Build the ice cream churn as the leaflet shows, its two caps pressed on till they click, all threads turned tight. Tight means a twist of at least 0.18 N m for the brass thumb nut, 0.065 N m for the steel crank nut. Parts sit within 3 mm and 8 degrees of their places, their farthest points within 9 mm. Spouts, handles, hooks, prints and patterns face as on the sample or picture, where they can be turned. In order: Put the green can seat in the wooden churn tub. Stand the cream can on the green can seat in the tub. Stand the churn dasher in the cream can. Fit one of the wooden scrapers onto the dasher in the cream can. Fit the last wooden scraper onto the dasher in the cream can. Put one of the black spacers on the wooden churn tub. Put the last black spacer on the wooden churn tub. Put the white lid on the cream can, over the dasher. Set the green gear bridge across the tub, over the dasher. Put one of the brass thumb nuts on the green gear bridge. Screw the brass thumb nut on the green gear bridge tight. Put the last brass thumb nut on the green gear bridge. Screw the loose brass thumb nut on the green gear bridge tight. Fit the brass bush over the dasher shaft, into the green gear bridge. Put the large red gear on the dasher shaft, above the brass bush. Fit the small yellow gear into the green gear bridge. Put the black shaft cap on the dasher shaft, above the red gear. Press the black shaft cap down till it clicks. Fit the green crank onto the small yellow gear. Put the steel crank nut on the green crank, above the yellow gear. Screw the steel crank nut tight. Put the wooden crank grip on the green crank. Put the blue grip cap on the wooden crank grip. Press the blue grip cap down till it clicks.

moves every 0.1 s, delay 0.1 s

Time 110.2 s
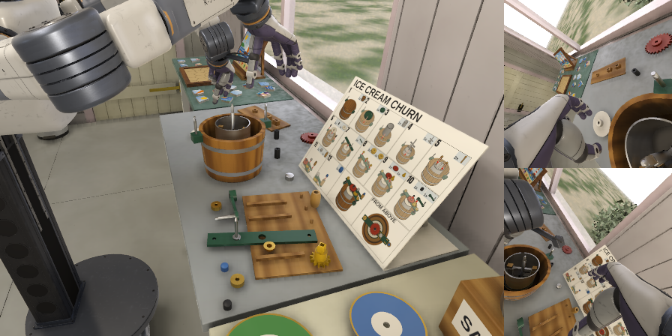C532 R508556435500600500568500574096t515488623i521606624m504606625r487607622l472604602e448525350 L477593505474596509471501404047t515482625i524420626m506420626r490460566l479461560e435513536

L543526548497506492500t500499500i500505500m500505500
L544527548497506491500t500496499i500503499m500503499r500500499l500500499
L545529545497506491500t500496500i500505500m500505500r500500501l500501500
L547531541497506491500t500497499i500503499m500503499r501500500l500501500
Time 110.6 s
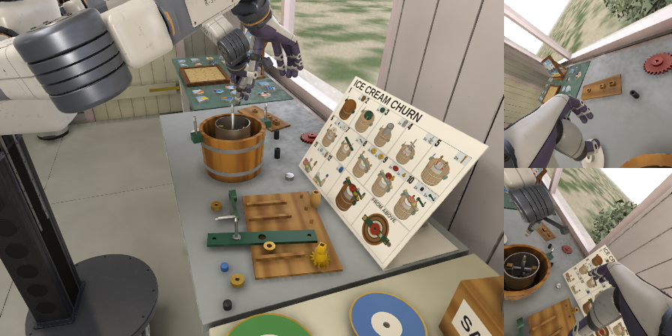C532 R508556435500600500568500574096t515488623i521606624m504606625r487607622l472604602e448525350 L492602521484598507465501406036t515478624i524427625m506427625r490460565l479461559e434519543

L550535530497506492500t500495499i500504499m500503499r500500498l500500498e505541507
L551538518496506492500t500498500i500501500m500501500r499500500l500499500e509544497
L547538502496506492500t500495499i500503500m500503500r500500499l500499499
L541533490497505493500r500500497l501499498
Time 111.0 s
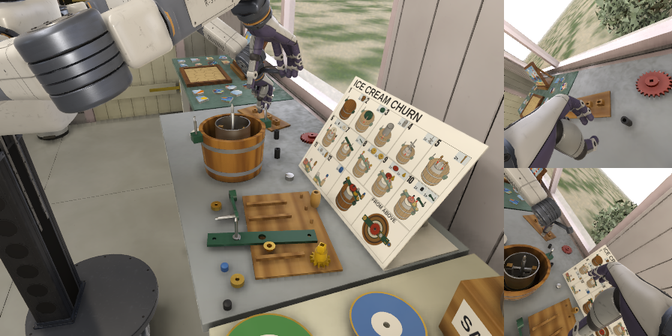C532 R508557435500600500568500574096t515488623i521606624m504606625r487607622l472604602e448525350 L513617532495600502457499410027t515473624i524431625m506431625r490460565l478461559e437536545

L528527485498503494500t500499500i499500500m500501500r500500501l501500501
L517522487499502496500t500504501i500499500
L508514492t500504501r500500502l500500502
Lr500500501l500500501
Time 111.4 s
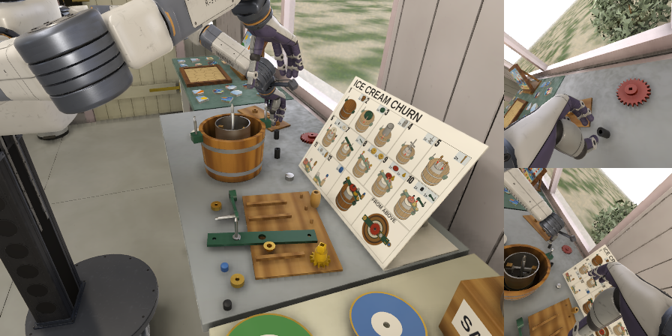C532 R508556435500600500568500574096t515488623i521606624m504606625r487607622l472604602e448525350 L521625527499600500454500411027t515474624i524432625m506432625r490460566l479461559e440544538

hold
hold
L500504500
L500509500
L500516500e498515500
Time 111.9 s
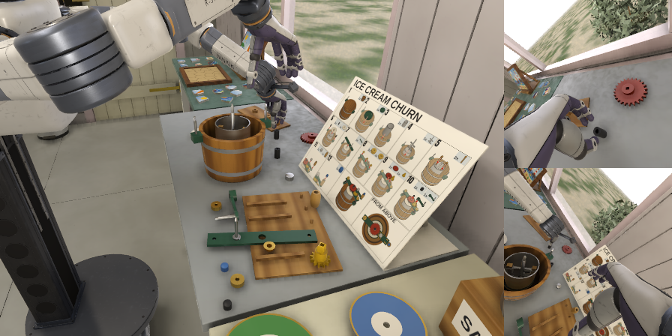C532 R508556435500600500568500574096t515488623i521606624m504606625r487607622l472604602e448525350 L521626527500600500454500411027t515474624i524432625m506432625r490460566l479461560e440545537

L500519500t500495500i500503500m500504500e498520500
L500519501e497519500
L500516500i500503500m500504500
L500509499t500496500i500503500m500504500
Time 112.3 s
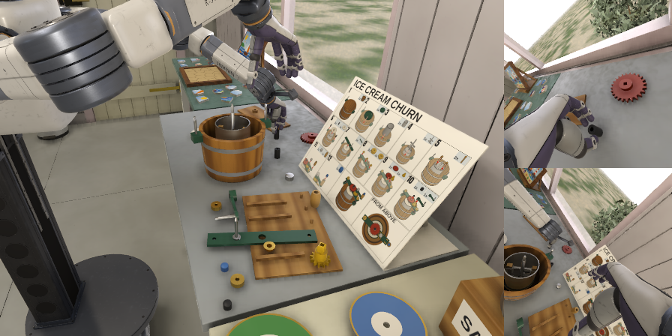C532 R508557435500600500568500574096t515488623i521606624m504606625r487607622l472604602e448525350 L521633527500600500454500411020t515470624i524434625m506436625r490460566l479461560e440552537

Li500503500m500504500
Lt500496500i500503500m500504500
Lt500496500i500504500m500505500
Lt500501500m500499500
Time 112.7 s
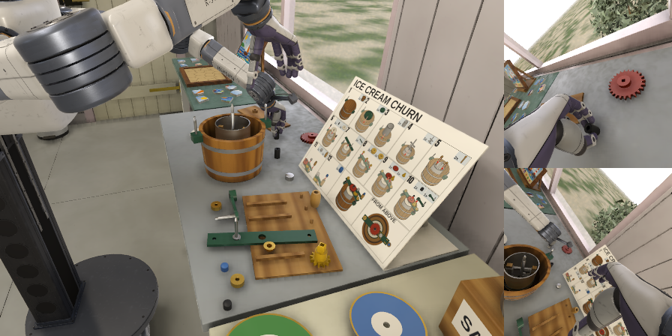C532 R508557435500600500568500574096t515488623i521606624m504606625r487607622l472604602e448525350 L521635527500600500454500411014t515467625i524438625m506440625r490460566l479461560e440553536

L500495500i500504501m500499500
L500486500500501500500t500496499i500499500m500502499
L499473498500504500500t501490498i499501499m500505499r500500499l500500499
L498462494500507500500r500500497l500500497
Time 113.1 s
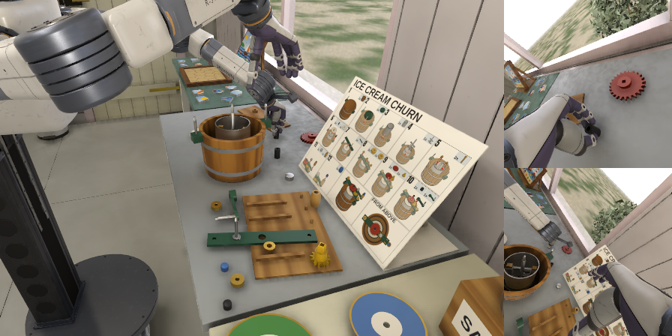C532 R508557435500600500568500574096t515488623i521606624m504606625r487607622l472604602e448525350 L521632527500600500453500412013t515468624i524439626m507440625r490460566l479461560e439550538

Re500501500 L496452485500511500500t500494499e495466516
L493445476500514500500t500494498i500504499m499505498r500500497l501500497e493462515
L489442466500516500500t500493498r500500497e493459511
L486443459500516500500t500492498m500505498l501499498e494463506
